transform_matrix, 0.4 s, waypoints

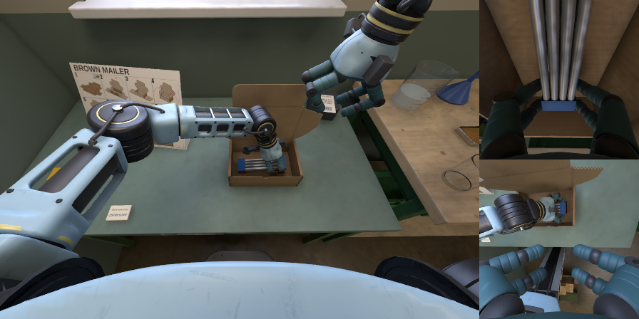R 396 -176 342, 0 14 -99, -5 -99 -14, 33, tips 19 -25 109, 19 25 109, -19 25 109, -19 -25 110. L 453 -137 44, 0 -36 -93, 100 0 0, 37, tips 18 26 130, 19 -27 131, -19 -32 131, -19 31 131. Base. Head 0 57. Camera 124 -2 580, 54 0 -84, 0 -100 0
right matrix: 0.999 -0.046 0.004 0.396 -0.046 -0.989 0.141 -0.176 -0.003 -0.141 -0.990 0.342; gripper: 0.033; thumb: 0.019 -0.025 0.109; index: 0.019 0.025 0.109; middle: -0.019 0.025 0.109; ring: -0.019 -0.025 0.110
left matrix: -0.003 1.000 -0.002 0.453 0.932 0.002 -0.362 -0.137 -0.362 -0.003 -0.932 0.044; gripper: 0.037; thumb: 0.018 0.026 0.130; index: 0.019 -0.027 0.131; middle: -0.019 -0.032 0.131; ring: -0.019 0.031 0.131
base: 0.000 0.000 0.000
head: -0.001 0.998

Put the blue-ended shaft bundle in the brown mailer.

right matrix: 0.999 -0.046 0.003 0.395 -0.046 -0.989 0.140 -0.176 -0.003 -0.140 -0.990 0.342; thumb: 0.019 -0.024 0.109
left matrix: -0.002 1.000 0.001 0.453 0.935 0.002 -0.355 -0.137 -0.355 0.000 -0.935 0.038; gripper: 0.021; thumb: 0.019 0.004 0.123; index: 0.018 0.010 0.114; middle: -0.020 0.009 0.113; ring: -0.020 -0.009 0.112
head: 0.000 0.998
